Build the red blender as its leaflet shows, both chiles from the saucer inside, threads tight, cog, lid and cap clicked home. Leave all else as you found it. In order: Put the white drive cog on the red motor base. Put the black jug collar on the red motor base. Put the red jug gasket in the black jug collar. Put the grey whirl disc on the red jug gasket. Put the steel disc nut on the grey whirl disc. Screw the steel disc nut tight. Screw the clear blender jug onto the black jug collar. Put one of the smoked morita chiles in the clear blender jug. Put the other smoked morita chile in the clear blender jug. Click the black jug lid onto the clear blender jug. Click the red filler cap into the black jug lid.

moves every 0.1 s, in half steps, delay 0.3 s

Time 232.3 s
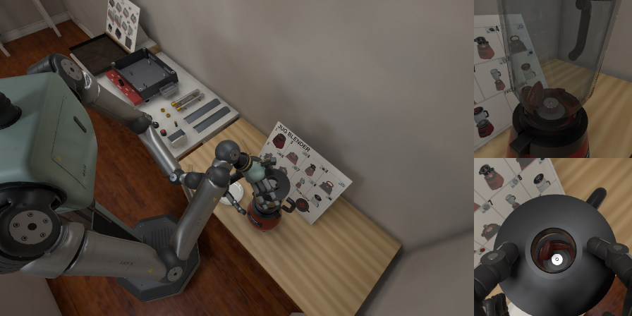C558 R530697345565576498497500400063t500458645i523599632m500539647r477602630e448688274 L511728348598501480480500402126t500592635i523411637m500413638r477411637e394700416

Ri500504496 L547500490500502503500t500492504i500505503m500504502r500506503
L537500491t500499501i500502501m500499500r500502501
L524498497500500500500m500499499
L507498499t500502499
hold
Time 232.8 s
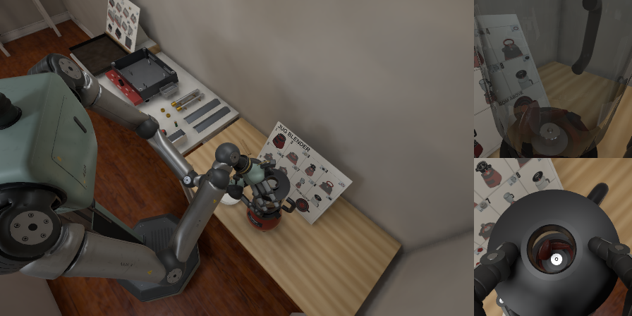C558 R530699344566576498497500400065t500457645i523599632m500541647r477603629e448688273 L526728345598502479479500402126t500584640i523416641m500418642r477417641e403698408

L497498500
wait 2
Rt500503500i500503497m500497500 Lt500496502i500503502m500502501r500503502
Rt500505500m500495500 Lt500492505i500507504m500505504r500507504
Lt500490505i500510505m500509505r500510505
Rt500505500i500504496m500495500 Lt500489504i500511504m500511505r500511504
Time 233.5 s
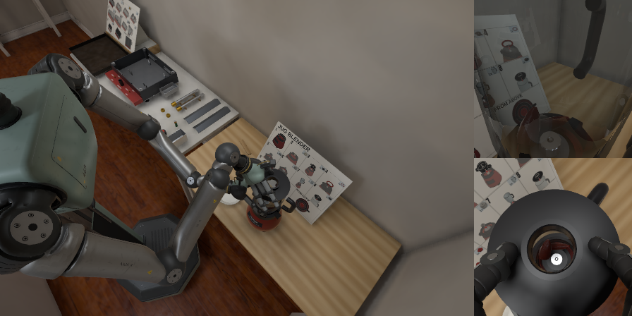C558 R529699344565576498497500400065t500458645i523599632m500541647r477603629e448688273 L528728344598502479479500402126t500586639i523416641m500416640r477417641e405697406

Rt500505500m500495500 Lt500490502i500510502m500511503r500511502
Rt500505500m500495500 Lt500495501i500509501m500509502r500509501
Rt500505500m500495500 Lt500504499i500509500m500509501r500509500
Rt500505499i500504496m500492499r500499501 Lt500511496i500501500m500509500r500509500
Rt500516496i500502499m500476493r500496504 Li500499501m500511500r500499500
